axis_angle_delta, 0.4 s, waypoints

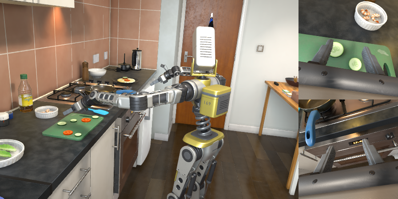R 540 -87 151, 70 44 -56, 53 -85 0, 60. L 499 655 86, 74 40 -54, 47 -88 0, 64. Base. Camera -823 1371 618, 66 -69 -29, -71 -70 6

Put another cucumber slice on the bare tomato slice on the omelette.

right position: 0.0 0.0 0.0
left position: -0.9 2.7 -1.5; rotation: -0.03 0.02 1.00 2.8
